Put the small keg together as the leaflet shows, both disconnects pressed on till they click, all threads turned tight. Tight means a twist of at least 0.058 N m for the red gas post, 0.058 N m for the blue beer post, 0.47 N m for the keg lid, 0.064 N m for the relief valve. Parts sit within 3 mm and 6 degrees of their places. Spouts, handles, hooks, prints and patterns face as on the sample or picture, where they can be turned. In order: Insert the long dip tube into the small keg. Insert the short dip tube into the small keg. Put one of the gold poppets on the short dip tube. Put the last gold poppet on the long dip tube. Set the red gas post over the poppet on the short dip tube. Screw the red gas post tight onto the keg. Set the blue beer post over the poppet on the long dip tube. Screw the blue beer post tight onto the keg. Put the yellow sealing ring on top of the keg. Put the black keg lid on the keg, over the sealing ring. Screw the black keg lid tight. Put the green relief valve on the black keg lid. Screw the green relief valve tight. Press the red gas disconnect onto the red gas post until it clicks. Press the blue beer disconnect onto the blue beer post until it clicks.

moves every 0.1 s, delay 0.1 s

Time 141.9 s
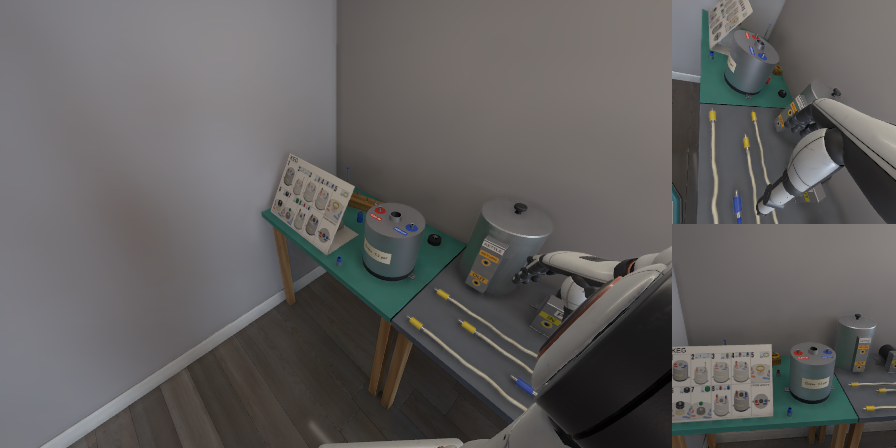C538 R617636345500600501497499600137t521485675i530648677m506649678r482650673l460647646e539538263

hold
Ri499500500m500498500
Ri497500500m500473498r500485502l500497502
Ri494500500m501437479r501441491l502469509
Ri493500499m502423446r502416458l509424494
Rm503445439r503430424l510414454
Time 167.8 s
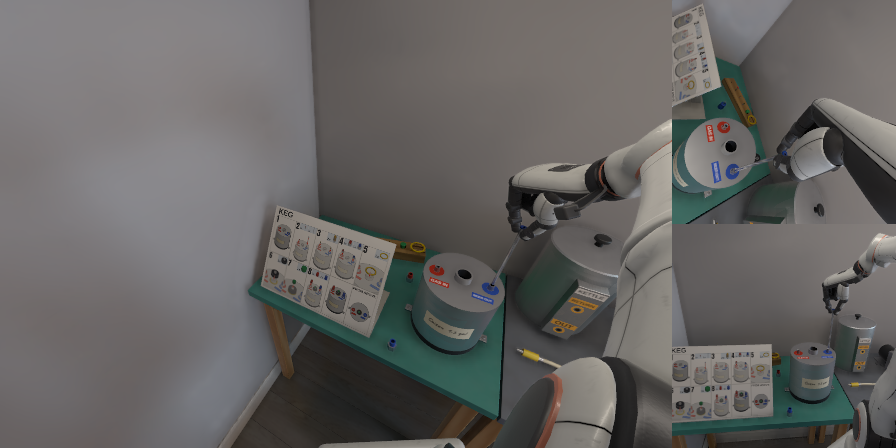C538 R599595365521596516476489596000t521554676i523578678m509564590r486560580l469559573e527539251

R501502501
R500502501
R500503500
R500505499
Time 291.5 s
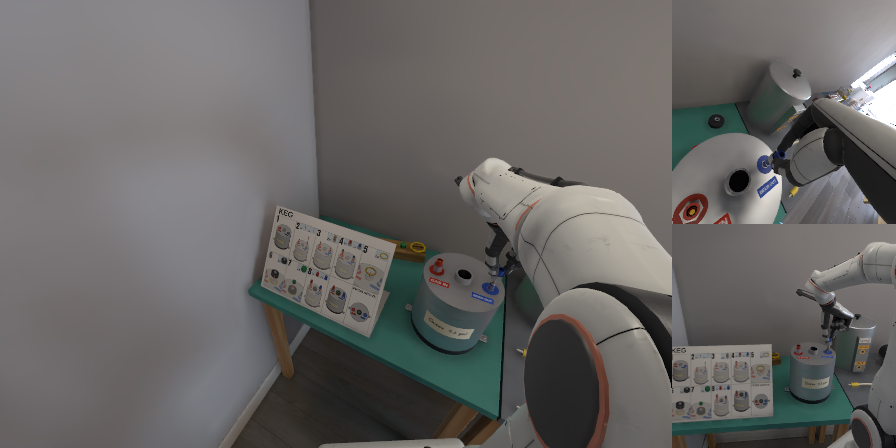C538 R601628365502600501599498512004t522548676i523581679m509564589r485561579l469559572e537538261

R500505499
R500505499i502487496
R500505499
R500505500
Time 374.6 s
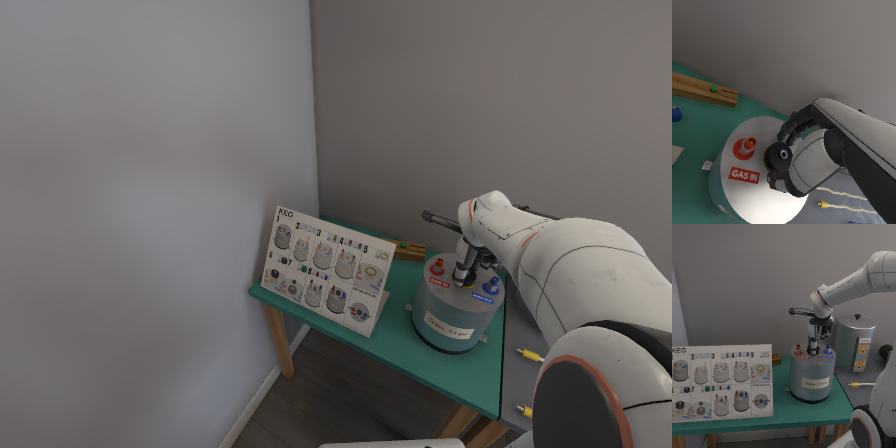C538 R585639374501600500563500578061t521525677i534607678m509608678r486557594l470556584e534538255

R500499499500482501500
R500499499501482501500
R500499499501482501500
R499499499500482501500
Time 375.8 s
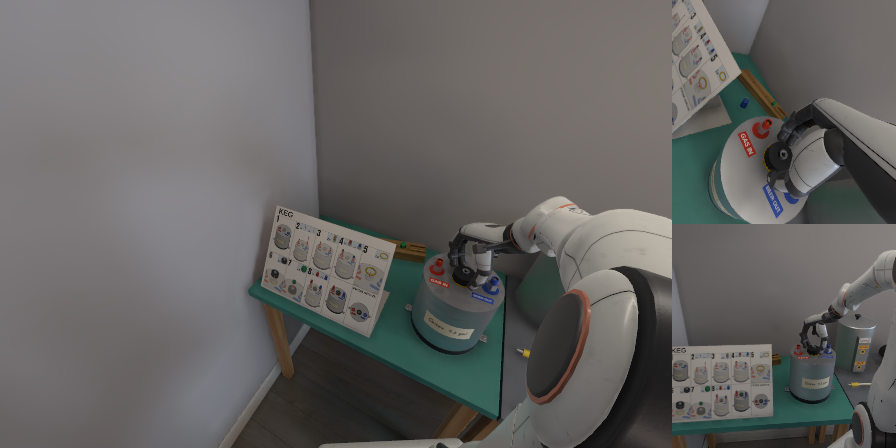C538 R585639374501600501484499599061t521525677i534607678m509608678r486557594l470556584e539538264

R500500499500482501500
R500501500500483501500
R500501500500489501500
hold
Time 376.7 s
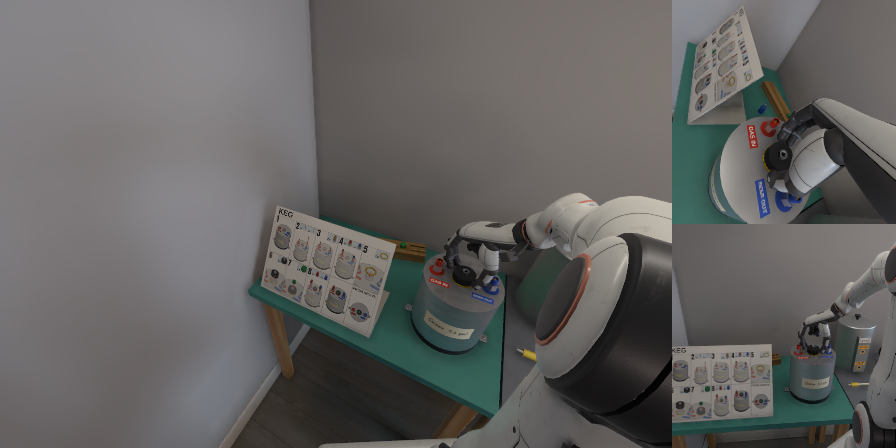C538 R585639374500600501462499592060t521526677i534606678m509607678r486557594l470556584e543539269

Rt500499500i500495500m500496500
Ri500495500m500496500
Ri500495500m500496500
Ri500500499m500496500
Rt501507499i500496499m500498499
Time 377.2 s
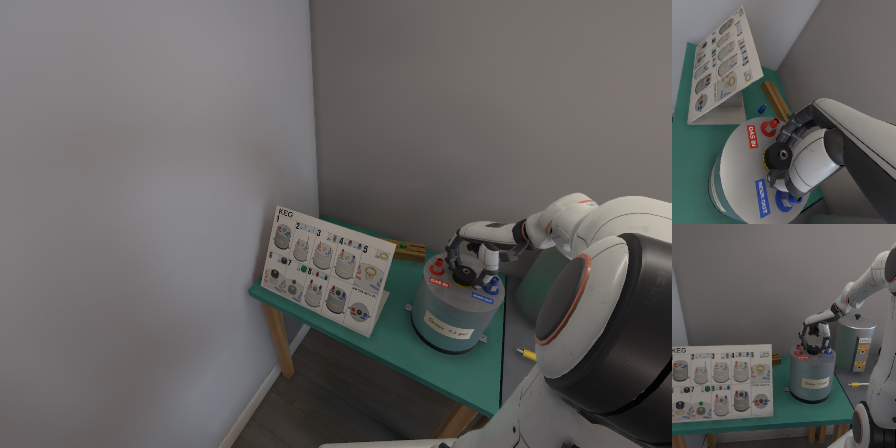C538 R585639374500600501462499592053t521526677i534600678m509600678r486557594l470556584e543539269

Rt502522496i499490497m500492497r500500496l501500497
Rt503535492i498483496m499485495
Rt503538490i497480495m499483494r500500496l501501496
Rt503538490i497480495m499482494r500500496l501501496
Ri498479495r500500496
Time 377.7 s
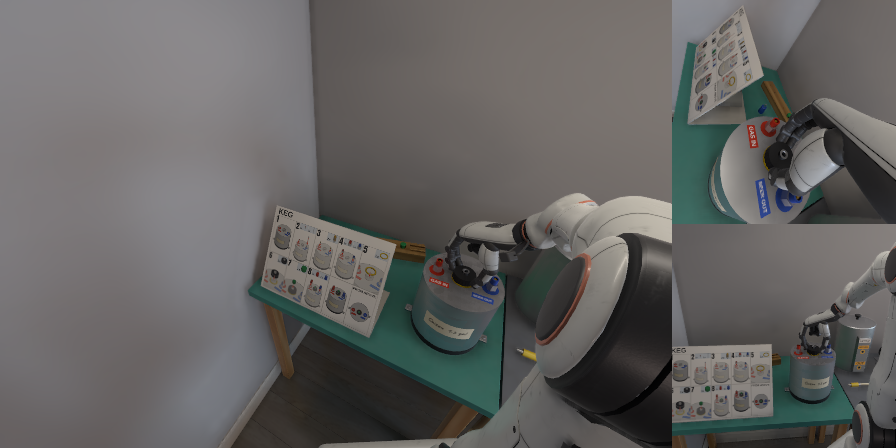C538 R585639374500600501462499592048t521530676i534598678m508599677r486557590l470556581e543539269

Rr500501496l500501497
Rt504538489r500501496l500501497
R500499499500501500500
R500500499500506499500r500501496l500501497
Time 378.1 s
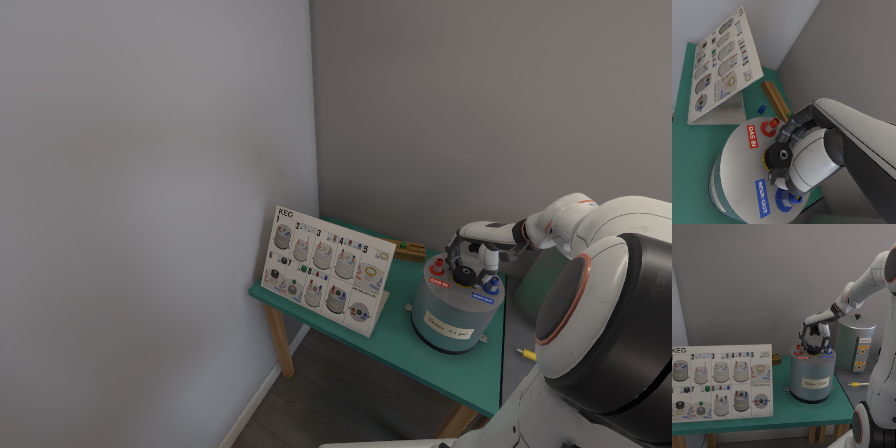C538 R585639374500600501462499592048t521530676i535598678m508599677r486558585l470558576e543539269

R500500499500511499500
R500499499500514500500r499501497l500501497
R500499500500514500500
R501499500500514499500t510538490m500482494r499502498
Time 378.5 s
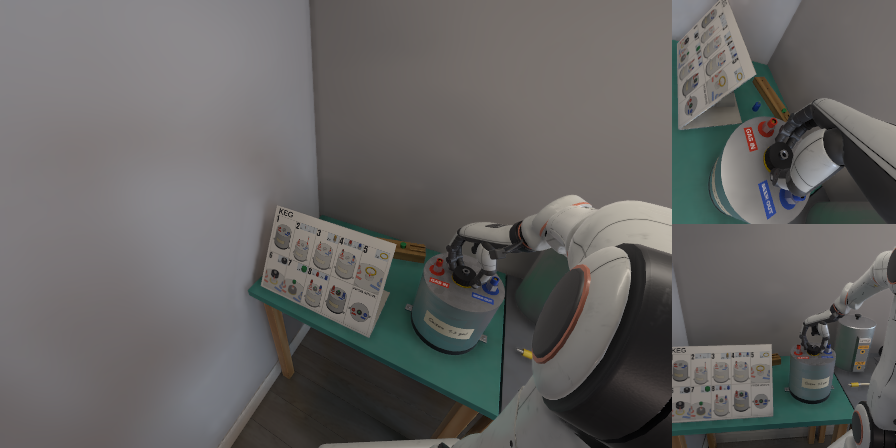C538 R585639374499600501477499597047t516530676i536597678m508599677r486559581l469559573e540538265

R501499500500515499500
R501499500500515499500
R502499500500515499500t513538489r500502499
R502500500500515499500
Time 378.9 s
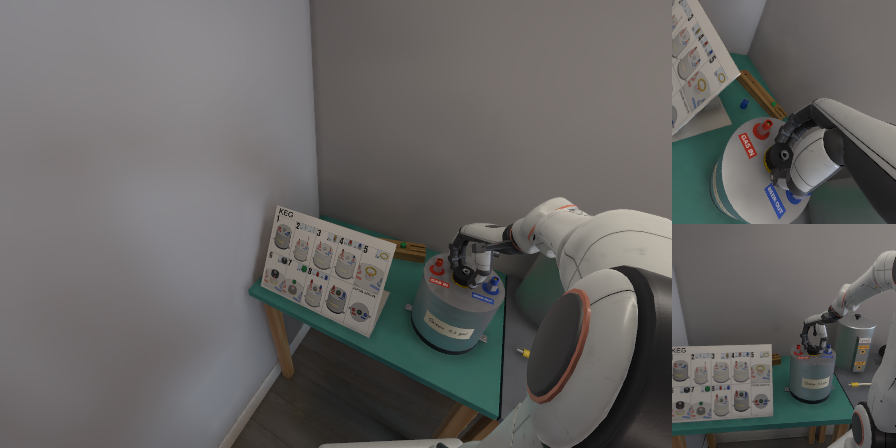C538 R585639374500600501498499600046t516530676i536595678m509600677r486560580l469559572e537538261

R502500499500515499500
R502500499500516499500
R502500499500516499500
R502500499500515499500t514538489i495482494
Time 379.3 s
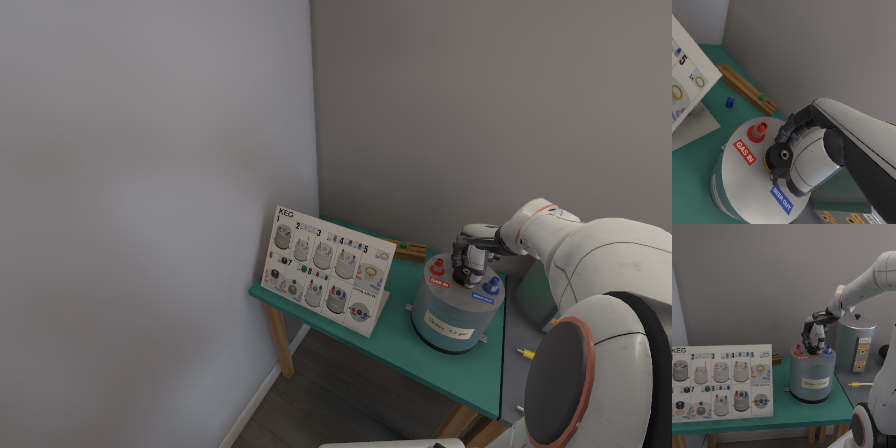C538 R585639374500600501519499598046t515531676i536595678m510600678r486561579l469559572e535538257

R503500499500515499500
R504500499500513500500t519537490m498480493
R504500499499509500500t521538490m498479493
R503500499499508500500t523538489i495482495
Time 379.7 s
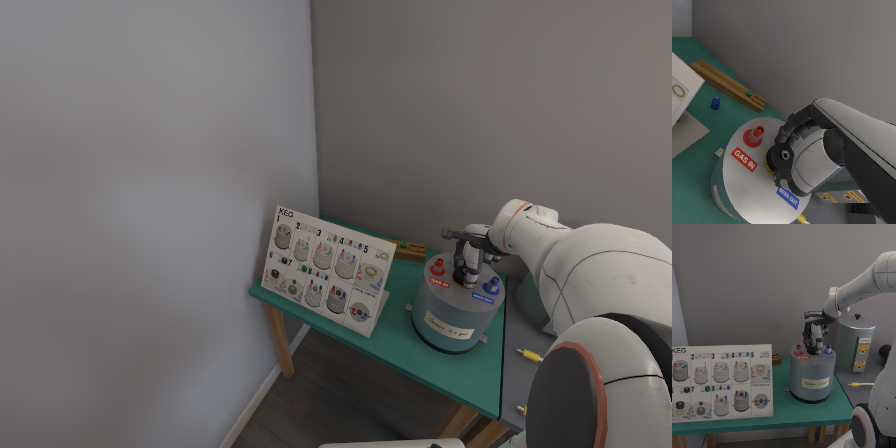C538 R585639374500600501534499594046t512531676i536595677m509600678r486561579l469559572e534538256

R503500499500508499500
R503500498500508499500t524538489m499480493
R503500498500508500500t525539489
R501500500500499500500
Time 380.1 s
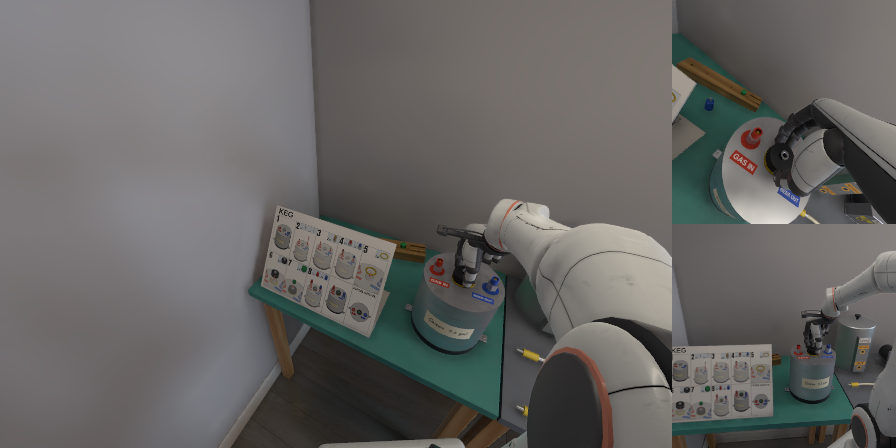C538 R585639375501600501539499592046t512531676i536595678m509600678r486561579l469559572e534538255

Rt511537489
Rt498531490i496482494m500480492
Rt496531490
Rt495531490
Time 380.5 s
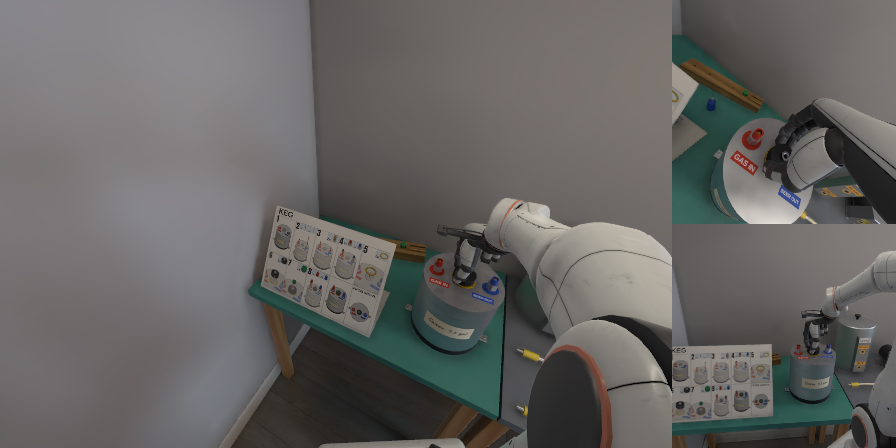C538 R584639375500600501537499593040t535535676i534594677m508599678r486561579l469559572e534538256

Rt494531491i497483495
hold
Rt493532491
Rt492531491
Rt491532491
R503500497500503499500
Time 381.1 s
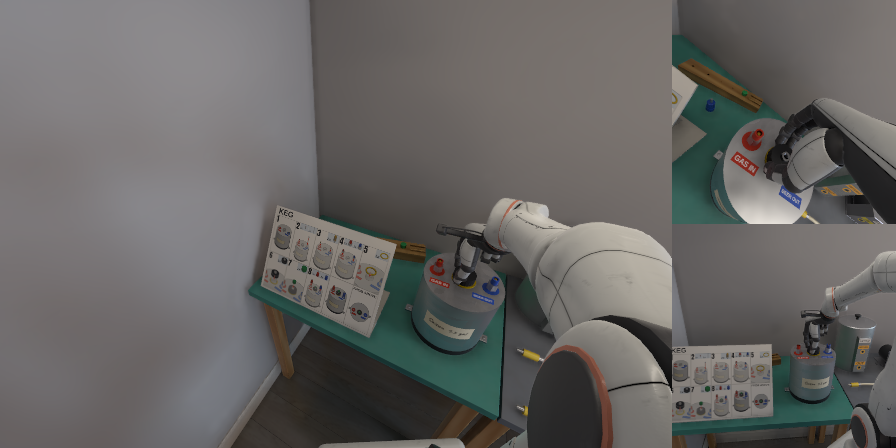C538 R584639375500600501538499592041t533535676i534593677m508599678r486561579l469559572e534538256

R503500498500508499500t490532490i497484495
R504500498500512499500
R504500498500513499500t491532490i497485495
R505500498500513499500
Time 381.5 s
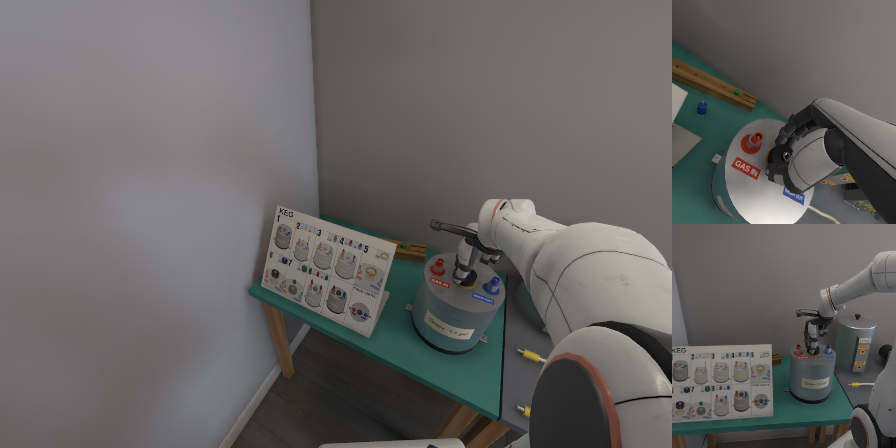C538 R584639375500600501552499585042t526534676i534592677m509601678r486561579l469559572e535538255

R506500497499514499500
R507500497499514499500t501535490i498487496m499481494
R508500496499514499500
R508500496499515499500
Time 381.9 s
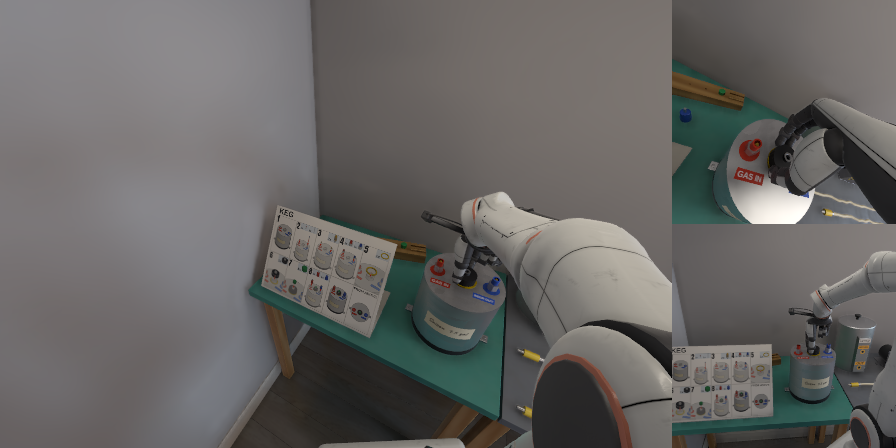C538 R584639376500600501567499574040t525534676i534589676m510601678r486561579l469559572e535538256

R508500495499515499500
R508500495499515499500
R509501494499515499500
R509501494499513499500
